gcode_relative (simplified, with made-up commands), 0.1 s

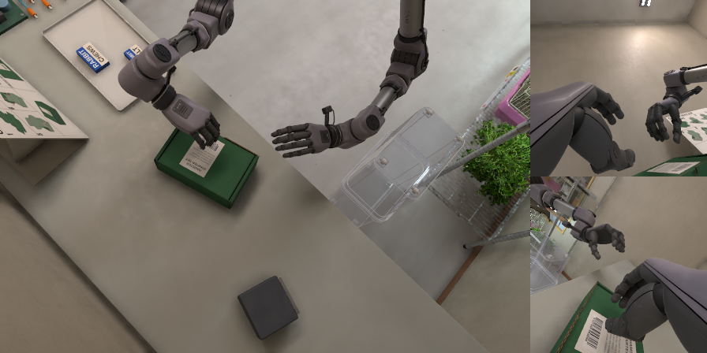R 565 -13 998, 0 37 -93, 0 93 37, 23, tips 15 27 125, 22 64 125, 5 65 126, -12 65 122, -32 66 109. L 493 157 1018, 59 -76 -28, -34 8 -94, 48, tips 15 -15 124, 23 -79 125, 5 -79 125, -14 -79 122, -35 -79 110. Base. Camera 922 204 1961, -32 -3 -95, -47 88 13

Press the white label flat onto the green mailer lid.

T1 G91 G1 X-1.0 Y-16.1 Z10.6 A0.0 B0.0 C0.0 S20.7
T2 G91 G1 X0.0 Y0.0 Z0.0 A0.0 B0.0 C0.0 S48.4
